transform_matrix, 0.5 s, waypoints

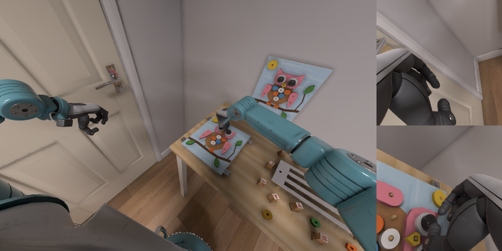R 646 46 51, 8 -10 -99, 77 63 0, 9, tips 18 30 107, 18 63 108, 6 43 74. L 333 470 166, 0 0 -100, -98 -17 0, 12, tips 17 -28 107, 17 -66 108, 7 -44 74. Base. Head 23 46. Camera 159 31 520, 64 27 -72, 39 -92 0
right matrix: -0.627 0.774 0.083 0.646 0.768 0.633 -0.096 0.046 -0.127 0.004 -0.992 0.051; gripper: 0.009; thumb: 0.018 0.030 0.107; index: 0.018 0.063 0.108; middle: 0.006 0.043 0.074
left matrix: 0.173 -0.985 0.001 0.333 -0.985 -0.173 -0.002 0.470 0.002 -0.001 -1.000 0.166; gripper: 0.012; thumb: 0.017 -0.028 0.107; index: 0.017 -0.066 0.108; middle: 0.007 -0.044 0.074
base: 0.000 0.000 0.000
head: 0.398 0.800

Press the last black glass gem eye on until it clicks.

right matrix: -0.633 0.774 0.011 0.647 0.774 0.633 -0.006 0.046 -0.012 0.005 -1.000 0.049; gripper: 0.000; thumb: 0.018 0.035 0.107; index: 0.019 0.054 0.108
left gripper: 0.011; middle: 0.007 -0.044 0.073
head: 0.397 0.800
